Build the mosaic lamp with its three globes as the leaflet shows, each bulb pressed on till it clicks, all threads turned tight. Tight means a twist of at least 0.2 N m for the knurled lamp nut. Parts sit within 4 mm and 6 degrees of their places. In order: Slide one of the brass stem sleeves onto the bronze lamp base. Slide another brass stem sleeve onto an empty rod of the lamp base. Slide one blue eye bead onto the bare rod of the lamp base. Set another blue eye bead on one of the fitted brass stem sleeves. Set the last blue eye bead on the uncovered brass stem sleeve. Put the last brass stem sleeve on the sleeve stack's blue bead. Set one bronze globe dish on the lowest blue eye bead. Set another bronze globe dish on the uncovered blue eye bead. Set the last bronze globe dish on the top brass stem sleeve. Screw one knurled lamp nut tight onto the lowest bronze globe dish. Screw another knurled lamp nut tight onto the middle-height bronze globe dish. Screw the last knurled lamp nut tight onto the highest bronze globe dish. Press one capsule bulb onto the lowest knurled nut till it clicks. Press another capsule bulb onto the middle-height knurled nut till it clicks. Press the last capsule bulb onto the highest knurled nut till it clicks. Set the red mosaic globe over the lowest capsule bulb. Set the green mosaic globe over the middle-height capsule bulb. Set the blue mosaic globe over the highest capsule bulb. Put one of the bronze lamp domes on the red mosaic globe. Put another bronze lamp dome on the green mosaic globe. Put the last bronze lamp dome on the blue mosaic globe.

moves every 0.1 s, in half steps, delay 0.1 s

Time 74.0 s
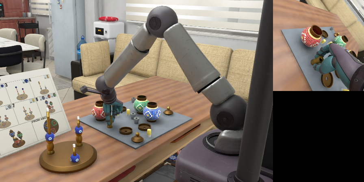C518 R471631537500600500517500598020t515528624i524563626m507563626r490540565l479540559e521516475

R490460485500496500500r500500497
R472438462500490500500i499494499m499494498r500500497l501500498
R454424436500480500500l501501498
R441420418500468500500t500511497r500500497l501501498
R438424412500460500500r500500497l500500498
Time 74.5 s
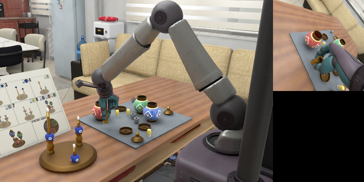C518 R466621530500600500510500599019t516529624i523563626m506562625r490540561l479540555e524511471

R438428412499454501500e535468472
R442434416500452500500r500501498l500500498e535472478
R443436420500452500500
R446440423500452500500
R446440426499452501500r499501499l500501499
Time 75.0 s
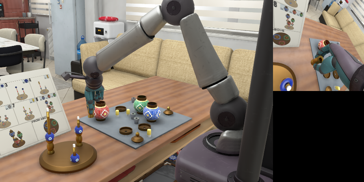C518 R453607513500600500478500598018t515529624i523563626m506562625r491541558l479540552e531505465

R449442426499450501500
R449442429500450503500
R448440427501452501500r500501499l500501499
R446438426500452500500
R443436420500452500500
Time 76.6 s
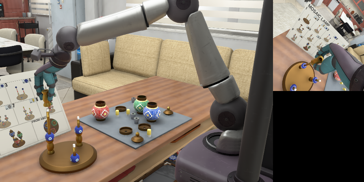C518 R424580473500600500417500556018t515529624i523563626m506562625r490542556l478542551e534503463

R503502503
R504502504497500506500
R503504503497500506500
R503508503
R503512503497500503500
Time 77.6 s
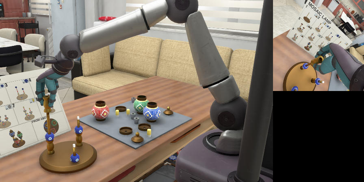C518 R424587474497600498417499556018t515529624i523563626m506562625r490542556l478542551e534503464

R503574500
R503580500t499511497i499494498m500495498r500501500
R503578500
R503564500
R503546500
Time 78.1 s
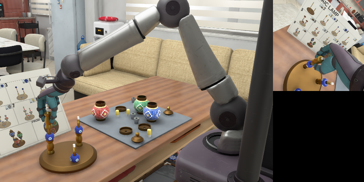C518 R424603474497600497417499556018t514529624i523563625m506562625r490543556l478542551e528506463

R503526500
hold
hold
hold
Rt501508498i500496499m500496499
R503498500500498500500t500503500i500499500m500499500
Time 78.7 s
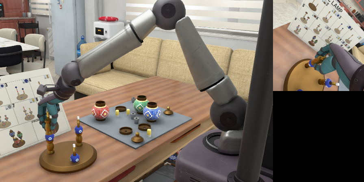C518 R424608474497600497417499556018t514529624i523563625m506562625r490543556l478542551e525508462

Rt500499500i500501500m500501500
R503496500t500497500i500503500m500503500
R504488501t500495500i500505500m500505500
R504474501500502500500t500493500i500508500m500509500r500499502l501498502e511496508
R507444504t501496500i500506500m500507500r500498506l500499503
R514422511i500503500m500504500r500499504l501498506
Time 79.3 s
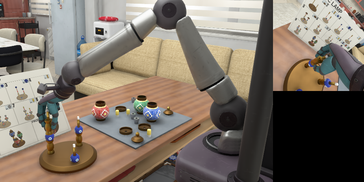C518 R424606474497600497417499556029t514524624i524568626m506568626r490543556l478542551e526508463

R544434535500498500500r500499503l500499504
R577466558500496500500r500500502
R600502575500494500500l500500502
R609520583500492500500t500495500i500505500m500505500r500500502
R610528584501490499500t500483500i500517500m500517500r500500502
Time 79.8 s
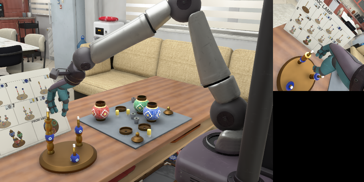C518 R434597482497600498416498555035t515522624i524571626m506572626r490541562l478540557e538502466

R610532584501490499500r500500502l500500502
R612532583501490499500m500511499r500500502
R613532584501488499500
R613532584501488499500r500499501e576502559
R610532584501488499500r500499501
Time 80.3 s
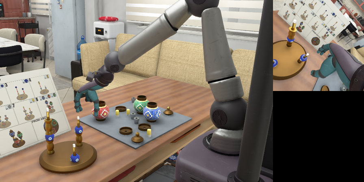C518 R457604499498600498412499548068t515505624i524588626m506589625r490541565l478540559e551498471

R610532584501488499500
R610534584501490499500l501499500
R608544581501490499500
R599558576501492499500
R580580561500492500500
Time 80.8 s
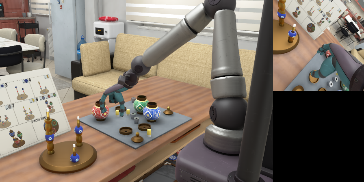C518 R479611517499600499409499541069t515505624i524588626m506589625r490540566l479539560e569502486

R557594541
R533588523500496500500
R516568510
R506540503
hold
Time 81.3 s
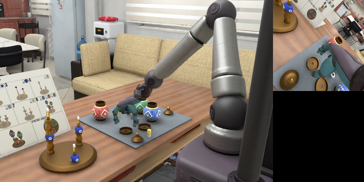C518 R490627526499600499407499537069t515505624i524588626m506589625r490540566l479539560e572510498

hold
R501500499
hold
hold
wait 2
R500500497
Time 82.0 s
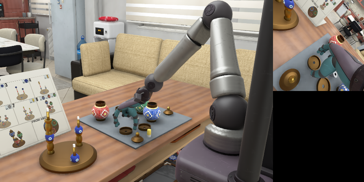C518 R490630526499600500407499537069t515505624i524588626m506589625r490540566l479539560e570511499

hold
hold
hold
R503510500501500499500
R504520501501502499500t500505500i500496500m500495500
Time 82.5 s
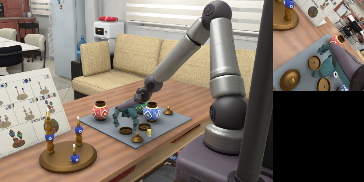C518 R490630526499600500407499537069t515505624i524588626m506589625r490540566l479539560e569510499

R504526501
R503526500t500505500m500495500
Rt500505500i500496500m500495500
R501508499t500505500i500496500m500495500
Ri500496500m500495500
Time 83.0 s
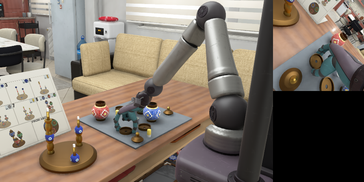C518 R491635526500600500408500538057t515511624i524583626m506582625r490540566l479539560e565511499

Rt500499500i500496500m500501500
Rt500501500i500500499m500499500
Rt500506500i500498500m500497500r500501499l500500499
R503494500t501511499i500497499m500494499r500500497l500500497
R501482499t501512499i500495500l501500497
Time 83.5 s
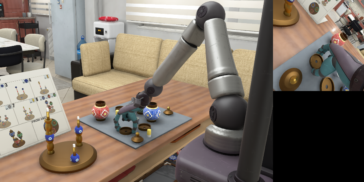C518 R490635526500600500408500538055t515512624i524582625m506582625r490540565l479539559e564511499

R501454499t501512499i499494500m500493499r500500497
R500420497i499494500m500492499r500500497l501501497
R496394490t500512499
R485380475r500500497
R469390451500498500500r500500497l500500498
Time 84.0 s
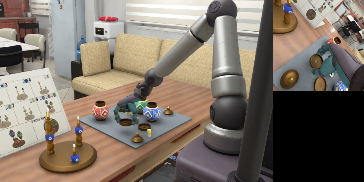C518 R490622525500600500408500538053t515513624i524581626m506581625r491540561l479540555e573508496

R452410423
R439436402e469462431
R432456390499498499500r499501498l500501498e449466429
R429468387500498500500e442470430
R429474387500496500500e439474430
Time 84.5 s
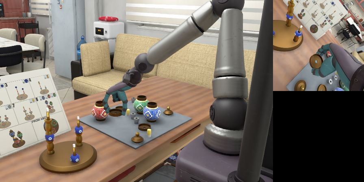C518 R479607508500600500407500537053t515513624i524581626m506581625r490540558l479540552e572500482

R427474385e442480433
R429474384r500502499l500501499e447484440
R429472384499498501500e451490447
R427472385e453494457
R427480385500498500500
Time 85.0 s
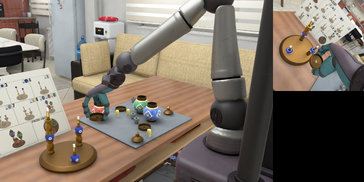C518 R464602484500600500406500535053t515513624i524581626m506581625r490542556l478542551e561496468

R429490387500498500500
R437516398
R452552420501498501500
R468572447
R485568472
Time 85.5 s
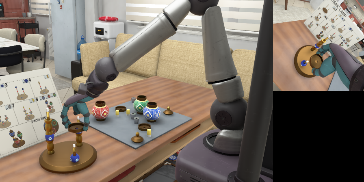C518 R450605464501600500406501534053t515513624i524581626m506581625r490542556l478542551e548497463

R497548489
R503524497
hold
R503502500
hold
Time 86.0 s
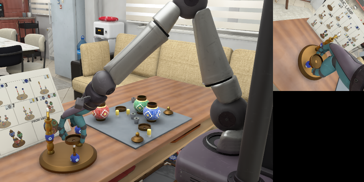C518 R449613461500600500406500534053t515513624i524581626m506581625r490542556l478542551e539499460

hold
R503506500500500503500
R504514499501500504500
R504522499
R504528499e479510490
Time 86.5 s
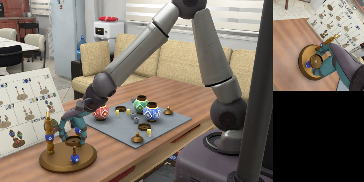C518 R449615461499600501406499534053t515513624i524581626m506581625r490542556l478542551e538500459

R501540501
R501552501
R503552500
R504544499
R503526500
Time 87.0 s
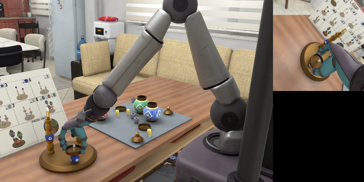C518 R449624461499600501406498534053t515513624i523581626m506581625r490542556l478542551e532503456

R503512500
hold
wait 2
R503500500500498500500t500509499i500496500m500495499
Rt500503500i500499500m500498500
Rt500499500i500501500m500501500
